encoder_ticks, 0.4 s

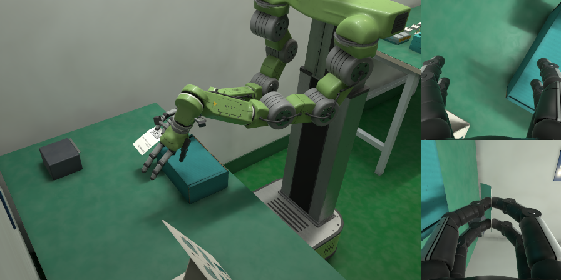R joints -10 -37 59 88 1 -31 15, 618 -117 960, 98 12 -13, 13 1 99, 0, tips 18 -4 145, 18 6 146, -18 5 145, -18 -5 145. L joints -11 32 56 29 48 -119 75, 698 42 963, 31 -19 -93, -90 -38 -22, 126, tips 18 75 147, 18 -74 147, -18 -74 146, -18 74 147. Torso joints 620. Base. Camera 1136 932 1830, -45 -65 -62, -83 56 1
1934,1623,2717,3044,2058,1698,2219,0,18,-4,145,18,6,146,-18,5,145,-18,-5,145,1920,2413,2680,2382,2591,695,2898,126,18,75,147,18,-74,147,-18,-74,146,-18,74,147,620,0,0,2048

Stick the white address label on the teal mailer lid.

1727,1556,2660,3181,1716,1585,2597,0,18,22,129,18,-30,119,-18,-29,121,-18,29,121,1891,2475,2664,2318,2594,567,2794,126,18,74,147,18,-74,147,-18,-74,146,-18,74,147,620,0,0,2048
